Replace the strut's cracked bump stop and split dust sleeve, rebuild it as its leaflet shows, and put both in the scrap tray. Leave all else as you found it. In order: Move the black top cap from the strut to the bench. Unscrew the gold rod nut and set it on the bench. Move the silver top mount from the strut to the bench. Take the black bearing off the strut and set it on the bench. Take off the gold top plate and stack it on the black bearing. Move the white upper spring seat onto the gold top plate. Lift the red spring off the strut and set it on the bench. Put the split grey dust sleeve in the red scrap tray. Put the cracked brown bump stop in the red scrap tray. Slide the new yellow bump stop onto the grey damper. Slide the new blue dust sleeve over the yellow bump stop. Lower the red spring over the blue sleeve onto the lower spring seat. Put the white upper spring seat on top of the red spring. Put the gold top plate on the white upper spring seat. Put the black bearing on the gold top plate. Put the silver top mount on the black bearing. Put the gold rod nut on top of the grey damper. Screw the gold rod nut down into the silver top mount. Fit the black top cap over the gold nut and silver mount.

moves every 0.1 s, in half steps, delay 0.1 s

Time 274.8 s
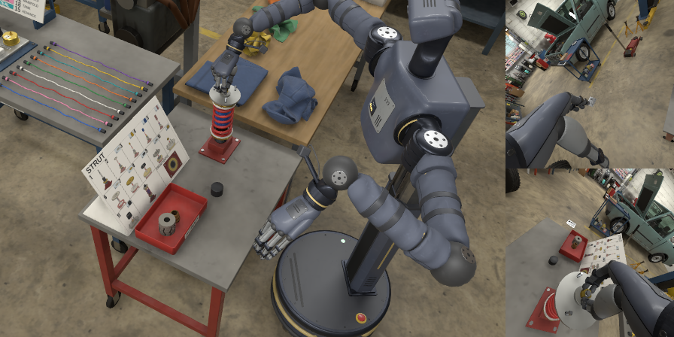C549 R511796597501600500441500419012t515533623i524560625m506561625r490542556l478542551e591723647 L544737403500600500587500550096t515512623i521394624m504394625r487393622l472396602e633718380

Rt502508498i498494498m499496498
hold
R500500502500496500500t501506498i499495498m500497499
R500500502500478500500t500503500i500498500m501499500
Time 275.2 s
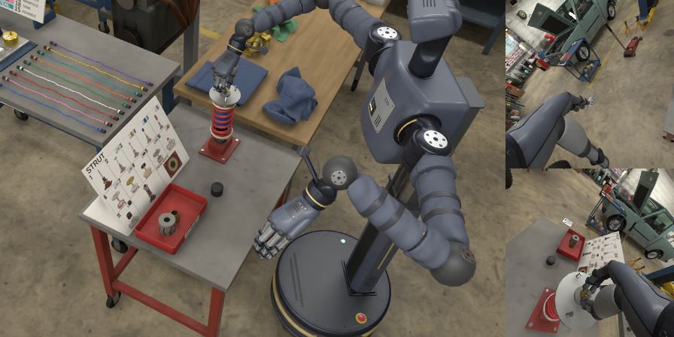C549 R511796597500600500440500420013t516532624i524560625m505561624r490543556l478542550e592723647 L544737403500600500587500550096t515512623i521394624m504394625r487393622l472396602e633718380

R500500502500454500500t500499500i500501500m501501500
R500502502500426500500t499498500i500502500m500502500
R500502502500406500500t499497500i500503500m500503500
R500502498500396500500t499496500i500504500m500504500
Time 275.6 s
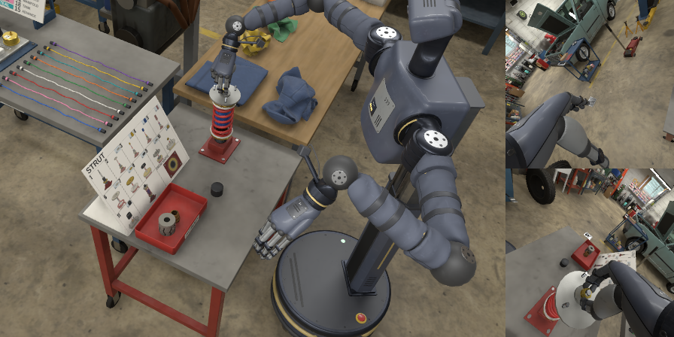C549 R511796597500600500478500402017t516531624i524563626m506563625r490543556l478542550e587725644 L544737403500600500587500550096t515512623i521394624m504394625r487393622l472396602e633718380

R498500498500392500500t499496500i500506499m500505500r500498503l500498504
R498498498500390500500r500499503l500499503
R500498498502390498500t500498500i500502499r500498506l501498506
R500500498502390498500i500500501l500499502e430496413
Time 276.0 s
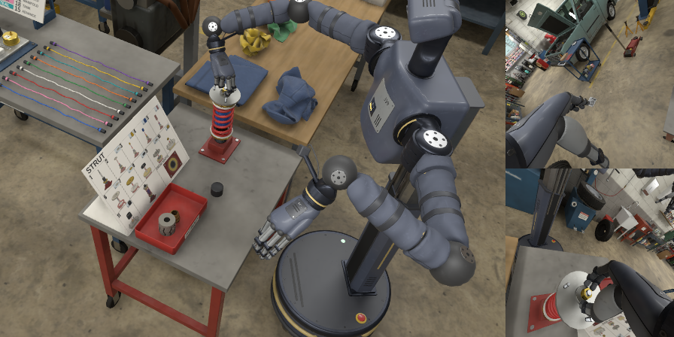C549 R511796597500600499556500417026t515527624i524569625m506568625r490542559l478541553e570729630 L544737403500600500587500550096t515512623i521394624m504394625r487393622l472396602e633718380

R500500500502390500500l501498503
R500498500502390500500t500499500r500500502l501499503
R500500502502390500500r500500502
R500498502502390500500i500500499r500500502l500500502
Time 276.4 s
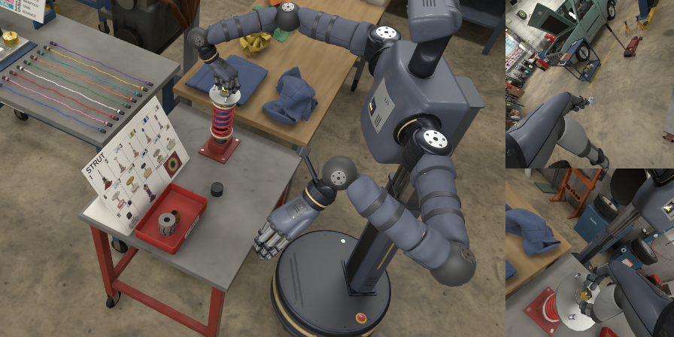C549 R511796597500600499599500484027t515526624i524568626m506568625r490541563l479538558e559728615 L544737403500600500587500550096t515512623i521394624m504394625r487393622l472396602e633718380

R500500500502390500500r500500502e491462487
R498500500502390502500l500501501
R500498502502390500500
R500498502502392500500r500500501e516464526
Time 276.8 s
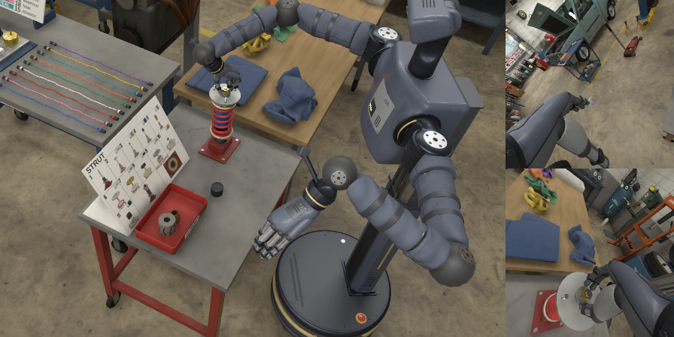C549 R511796597500600500578500563028t515525624i524568625m506568625r490541565l479539559e557722612 L544737403500600500587500550096t515512623i521394624m504394625r487393622l472396602e633718380

R500500500500392500500
R502502500500392500500
R502500500500392500500
R500498500500392500500
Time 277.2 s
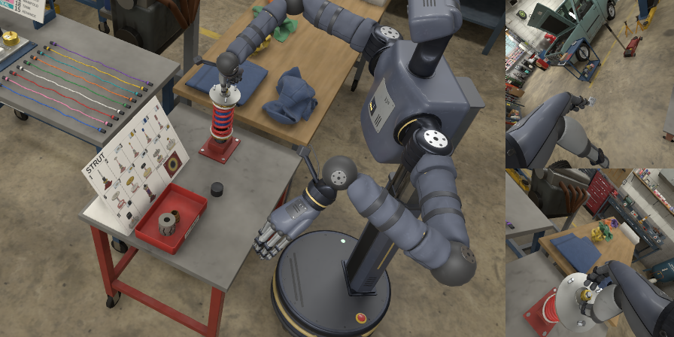C549 R511796597500600500507500600028t515525624i524568625m506568625r490541566l479539560e561715619 L544737403500600500587500550096t515512623i521394624m504394625r487393622l472396602e633718380

R500500500500392500500
R502500500498392500500e565504571
R502500500498392500500e583522580
R500500502498392500500
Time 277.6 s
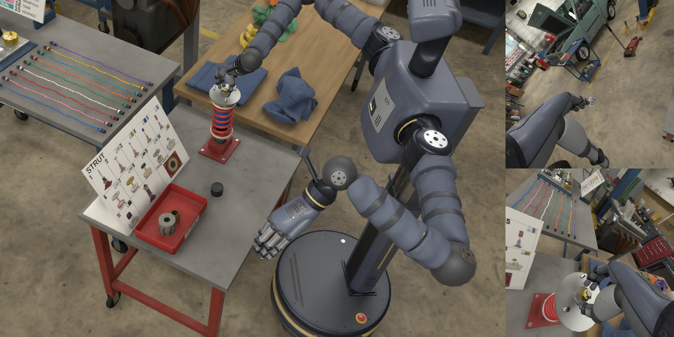C549 R511796596501600500431501573028t515525624i524568625m506568625r490541566l479539560e573712633 L544737403500600500587500550096t515512623i521394624m504394625r487393622l472396602e633717380

R500500502500394500500
R500498502500412502500e564514542
R498500502498436502500
R498500504498466502500
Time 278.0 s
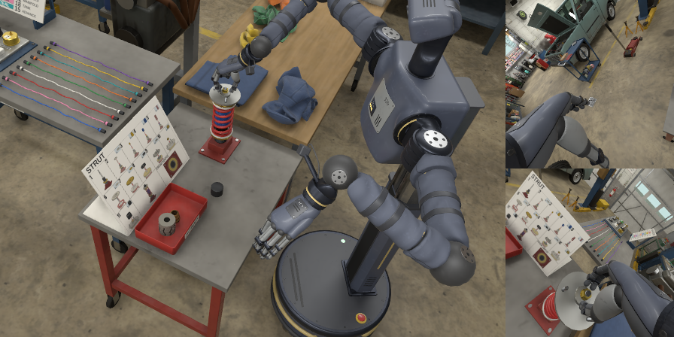C549 R511796597500600501400500509028t515525624i524568625m506568625r490541566l479539560e589716645 L544737403500600500587500550096t515512623i521394624m504394625r487393622l472396602e633718380

hold
hold
R500500500498500500500
hold
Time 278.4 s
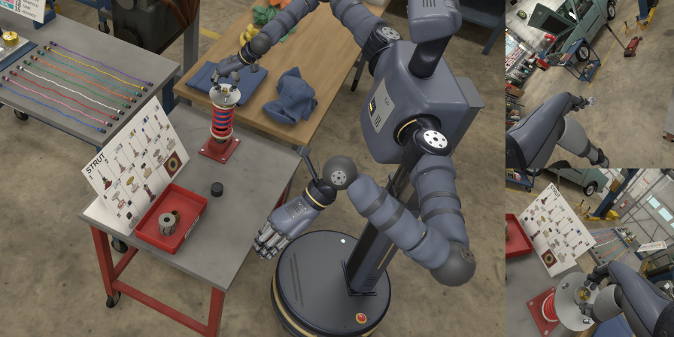C549 R511796597500600500400500500028t515525624i524568625m506568625r490541566l479539560e592716647 L544737403500600500587500550096t515512623i521394624m504394625r487393622l472396602e633718380

hold
Rt500502500i500498500m500498500
R500502500500502500500t500504500i500491500m500496500
Ri500496500
R500500500500506498500t500503500i499496500m500496500
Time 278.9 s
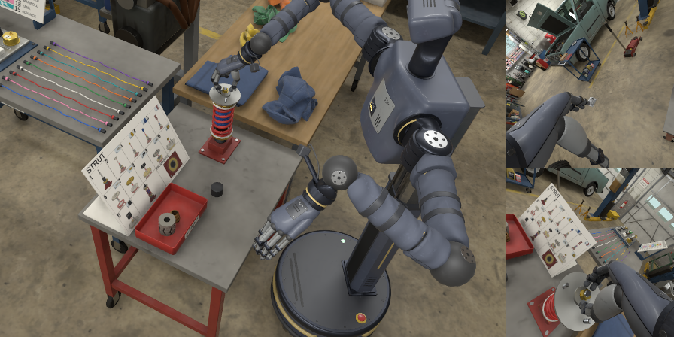C549 R511796597500600500400500500024t515527624i524566625m506567625r490541566l479539560e592717647 L544737403500600500587500550096t515512623i521394624m504394625r487393622l472396602e633718380

R500498500500522500500t500503500i499497500m500496500
R500500500500544500500t500503500m500496500
R500500500500572500500t500503500i500501500m500496500
R500500500502596498500i500498499m500500499
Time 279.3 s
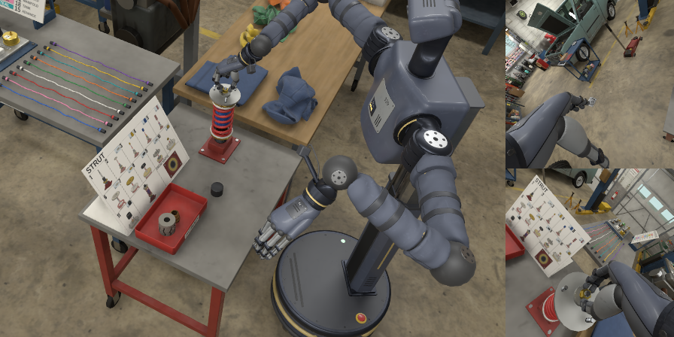C549 R511796597500600499402500517016t515530624i524562626m506562625r490541566l479539560e589717646 L544737403500600500587500550096t515512623i521394624m504394625r487393622l472396602e633718380

R498500498502606500500t501509497i499495498m500498498r500500498l500500498
R496500498502608500500t502515495i499492498m500496498r500500497
R498500500502608500500t503516495i499493498m500495498l501500497e428504433
R498500502500608500500i499493498m500495499r500500497
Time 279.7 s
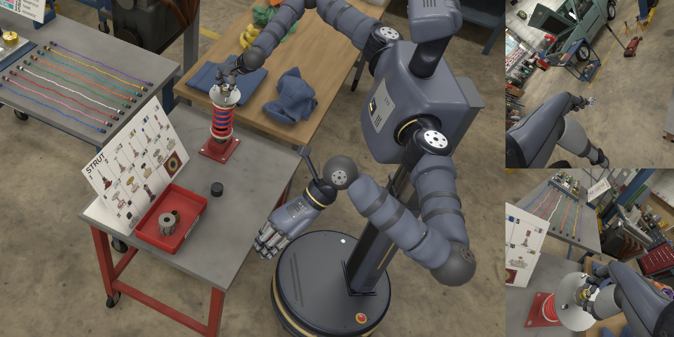C549 R511796597500600500441500580013t513532624i523560625m506559623r490541564l479539558e575719635 L544737403500600500587500550096t515512623i521394624m504394625r487393622l472396602e633718380

R496500502500608498500i499493498r500500497l501501498
R496500502500608498500t505516495l500500498
R498500502500606498500r500500497l500500498e458506442
R498500502500608500500l500500498e463490446
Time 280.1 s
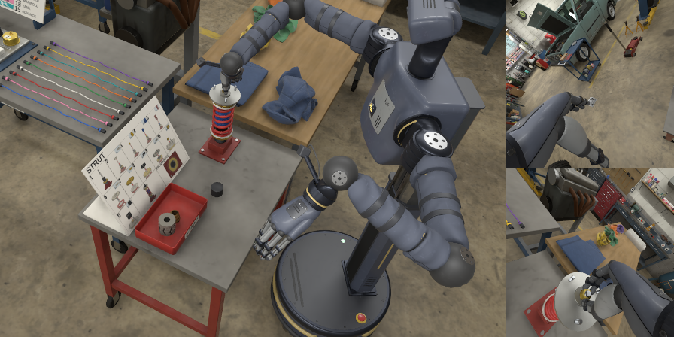C549 R512796597500600500517500598012t512532624i524559625m506558624r490541561l479540555e563722622 L544737403500600500587500550096t515512623i521394624m504394625r487393622l472396602e633718380

R496500504500608500500e470492453
R496500504500608500500r499501497l500501498
R498500504500608500500e490516479
R497500506500608502500
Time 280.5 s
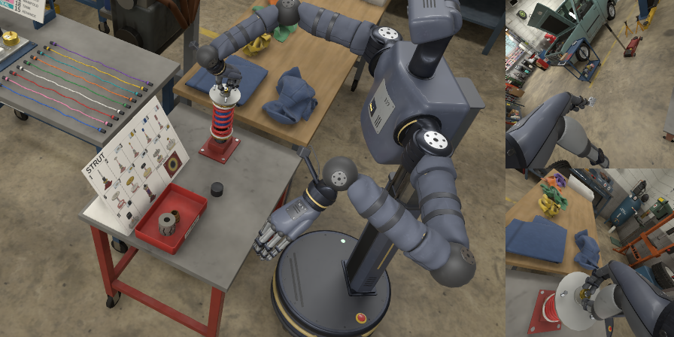C549 R511796596500600501583499556011t513532624i524560625m507558624r490541559l479540553e557722612 L544738402500600500587500550096t515512623i521394624m504394625r487393622l472396602e633718380

R497500506500608502500t505515495i498492497r500501499l500501499
R499500506498608502500
R499500506498608502500
R499502506500608502500t506515496r500501499l500500499
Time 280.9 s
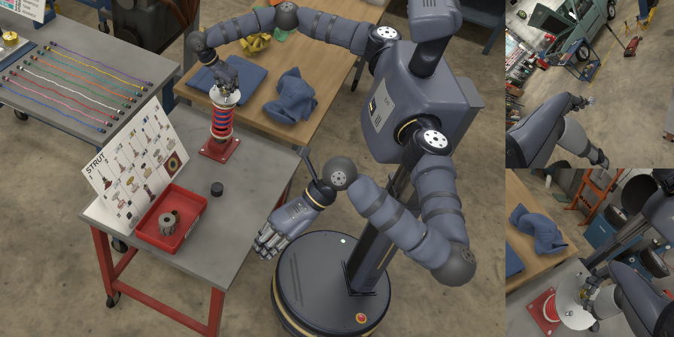C549 R511796596500600501598500479011t513532624i523560625m506558624r490542557l478542552e558726613 L544738402500600500587500550096t515512623i521394624m504394625r487393622l472396602e633717380

R501502506500610502500
R501500506500610502500
R501500506498608502500
R502500504498608502500
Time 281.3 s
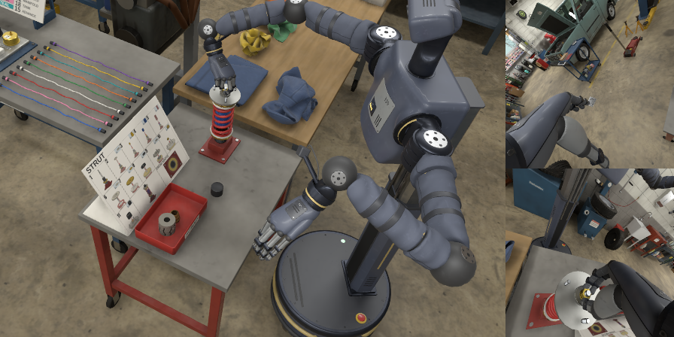C549 R511796596500600501552501415012t514532624i523560625m506558624r490543556l478542551e568727628 L544738403500600500587500550096t515512623i521394624m504394625r487393622l472396602e633717380

R504500504500610502500
R504500504500606502500
R504500502498586502500
R504500500498562502500t504514495m499495498
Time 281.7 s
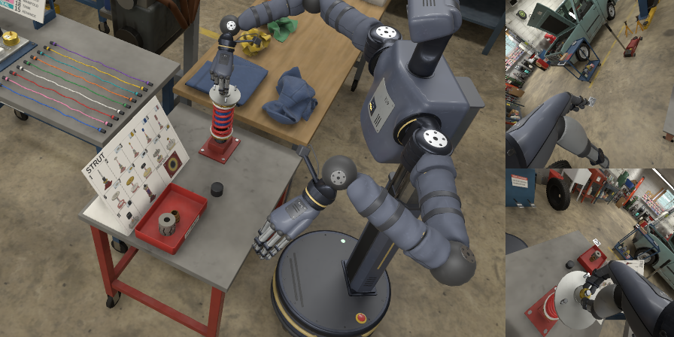C549 R511796597501600501475501403011t515533624i523561625m506558624r490543556l478542551e585725643 L544737403500600500587500550096t515512623i521394624m504394625r487393622l472396602e633717380

R502500498498534502500
hold
hold
R502500500502478500500t503511497i499493498m500497499
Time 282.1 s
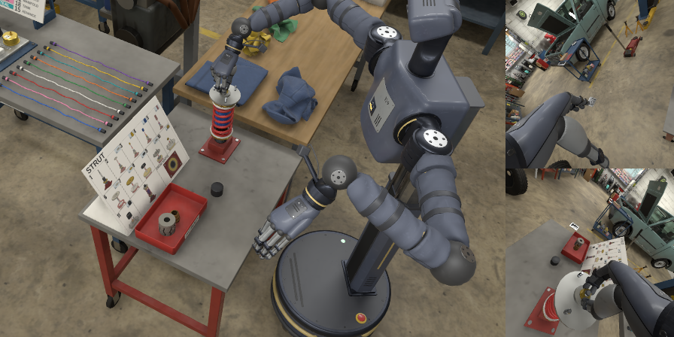C549 R511796597500600500448500415011t514533624i523560625m506558624r490543556l478542551e591723646 L544737403500600500587500550096t515512623i521394624m504394625r487393622l472396602e633717380

R502500500502452500500t501504499i500498499m500499499
R502500500500424500500t500499500i500501500m500501500
R502500500500402500500t499498500i500502500m500503500
R502500500500394500500t499496500i500503500m500504500e422510438
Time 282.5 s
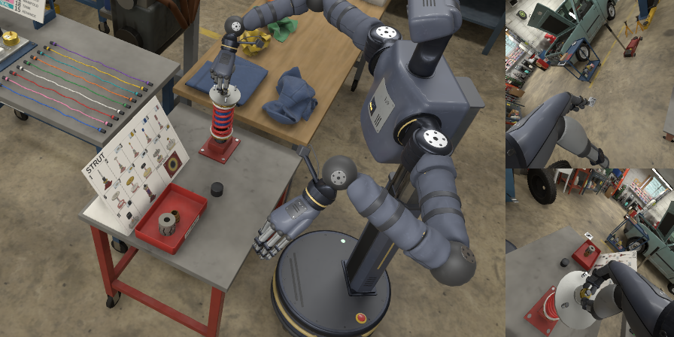C549 R511796597500600501478501402013t515532624i524562625m505558624r490543556l478542551e585725643 L544737403500600500587500550096t515512623i521394624m504394625r487393622l472396602e633717380

R502500500500392500500t500495500i500503500m500504500
R502500500500392500500t500495500i500505500m501508502r500500503l501499504
R502500500500392498500m501508502r500499504l500499503
R500500502500392498500i500502500m501505501r500498507l501498506
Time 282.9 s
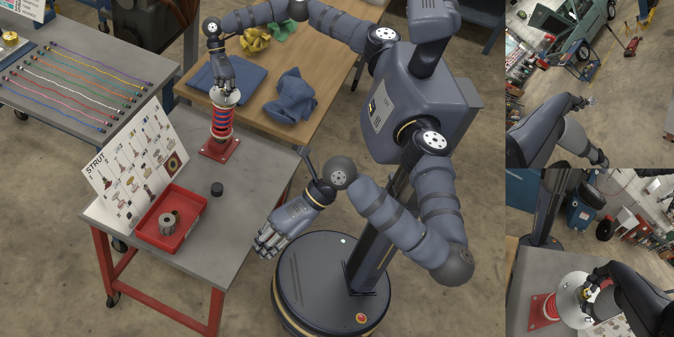C549 R511796597499600500556500417023t515527624i523566625m506564624r490543556l478541551e568728628 L544737403500600500587500550096t515512623i521394624m504394625r487393622l472396602e633718380

R500498500502392500500r500499504l500499503
R500498500502392500500r500500504l500500503e467484447
R500500500502392500500r500500502l500500502
R500500500502392500500r500500502
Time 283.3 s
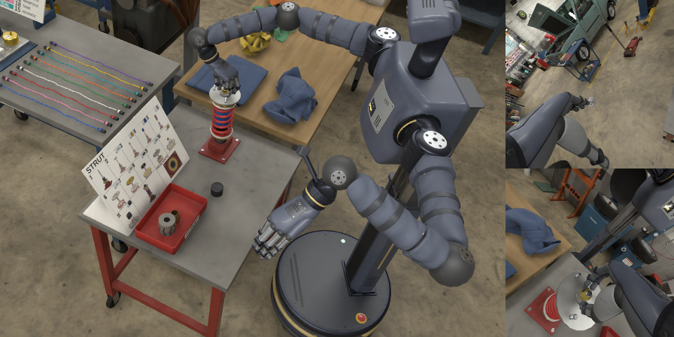C549 R511796597500600499599500484028t514526624i523568625m507569625r490541563l478540557e558727614 L544737403500600500587500550096t515512623i521394624m504394625r487393622l472396602e633718380

R500500500502392500500r500500502
R500498502500394500500r500500502l501500501
R500500502500394500500r500499501
R500500500500392500500r500499501
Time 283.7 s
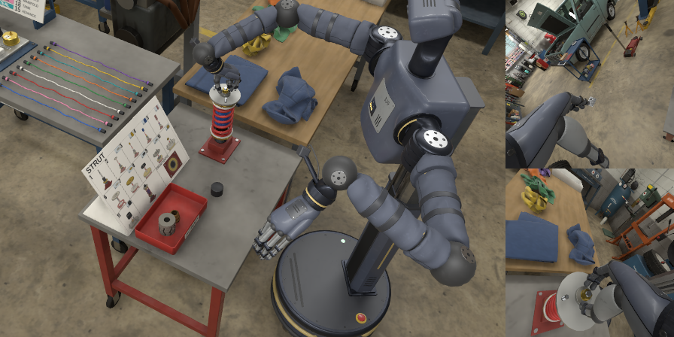C549 R511796597500600500580500560028t514525624i523568625m507569625r490541565l478539558e557722613 L544737403500600500587500550096t515512623i521394624m504394625r487393622l472396602e633718380

R500500500500392500500l500500501e523462534
R502500500500394500500
R502500500500394500500
R500500500500394500500
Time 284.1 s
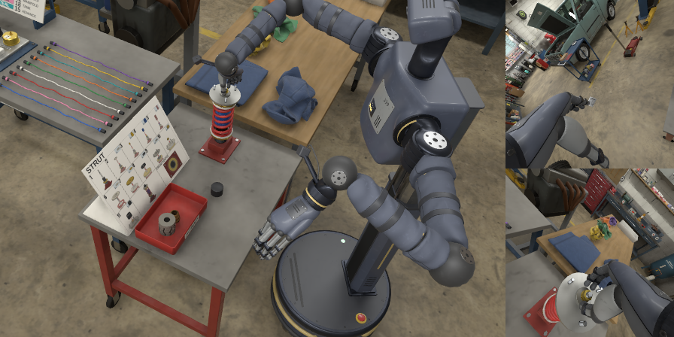C549 R511796597500600500510500599028t514525624i523568625m507569625r490540566l479539559e562715620 L544737403500600500587500550096t515512623i521394624m504394625r487393622l472396602e632719380

R502500500500394500500e556496566
R502500500498394500500
R500500502498394500500
R500500500498394502500e584522569
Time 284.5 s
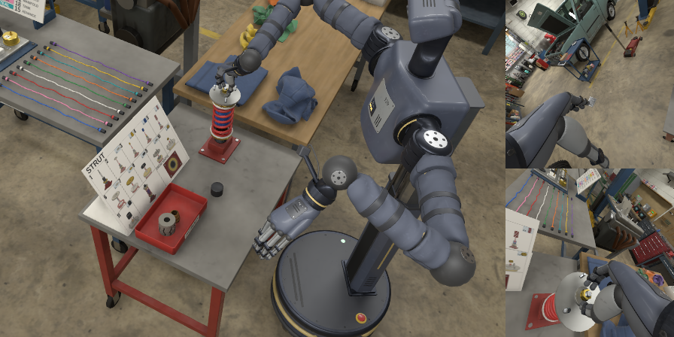C549 R511796597501600500435500576028t514525624i523568625m507569625r490540566l479539560e574713634 L544737403500600500587500550096t515512623i521394624m504394625r487393622l472396602e633718380

R500500500498398502500
R500500504500416502500
R498498504500440502500e540514524
R498500502498468502500
